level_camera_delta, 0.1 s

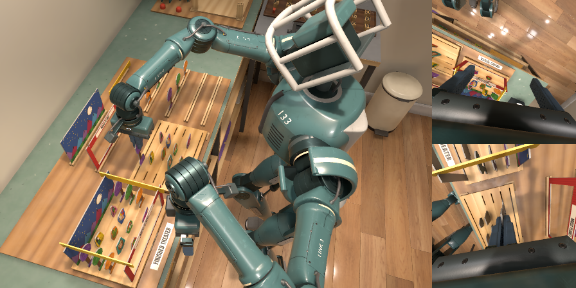R -211 847 601, 0 100 0, -96 0 27, 2. L -32 718 290, 0 100 0, -1 0 -100, 110. Base. Camera 1046, 3 81 58, 100 -4 0

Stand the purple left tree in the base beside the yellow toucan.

R499525486500500501498 L500500500 B500500500
